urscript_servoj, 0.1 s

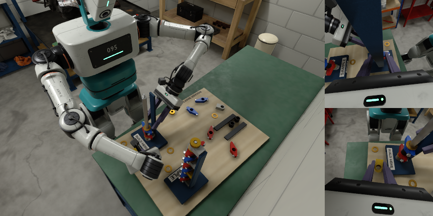R joints 78 12 -87 38 -71 114 -139, 458 -138 60, -65 13 -75, 20 98 0, 29. L joints 88 40 -92 108 -71 50 -34, 422 -17 144, -4 -67 -74, -100 5 0, 47. Torso joints 381. Base. Camera 832 -311 835, -49 43 -76, 66 76 1
servoj([1.3650, 0.2037, -1.5246, 0.6568, -1.2406, 1.9846, -2.4247]) # right
rq_move(197) # right
servoj([1.5282, 0.7024, -1.6136, 1.8834, -1.2356, 0.8658, -0.5955]) # left
rq_move(162) # left
set_torso([0.381])
set_base([0.000, 0.000, 0.0000])

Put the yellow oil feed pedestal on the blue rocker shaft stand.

servoj([1.4714, 0.3326, -1.5908, 0.8560, -1.0303, 1.9330, -2.2023]) # right
rq_move(255) # right
servoj([1.5363, 0.8148, -1.5901, 1.9163, -1.1894, 0.9085, -0.6484]) # left
set_torso([0.377])
set_base([0.000, 0.000, -0.0002])
